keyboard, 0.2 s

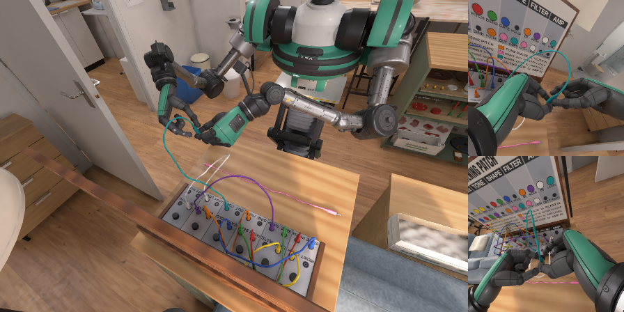R -148 372 453, 73 57 -36, -62 34 -71, 10, tips 15 29 124, 15 64 125, 7 44 74, -10 41 65, -22 40 58. L -128 387 451, -81 48 33, 32 -10 94, 0, tips 15 -36 124, 16 -57 125, 7 -45 63, -10 -43 56, -22 -42 51. Base. Camera 635, -6 73 68, 100 8 0

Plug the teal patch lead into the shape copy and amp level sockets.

R> d3 r1 w1 k3 e1 j3 x1 ring 0 -1 1
